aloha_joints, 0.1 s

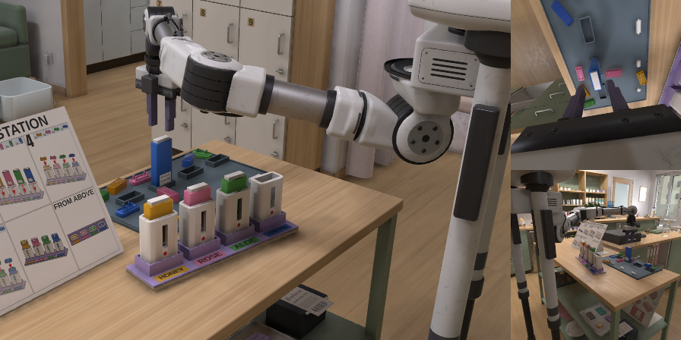R joints -31 101 88 81 -100 -93 52, 817 -102 167, 0 0 -100, -98 21 0, 40. Torso joints 667. Base. Camera 18 1185 702, 37 -84 -39, -91 -42 5
[-0.545, 1.755, 1.544, 1.418, -1.749, -1.621, 0.903, 0.37, 0.667, 0.000, 0.000, 0.000]

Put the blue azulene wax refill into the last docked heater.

[-0.547, 1.745, 1.550, 1.423, -1.739, -1.613, 0.901, 0.37, 0.667, 0.000, 0.000, 0.000]
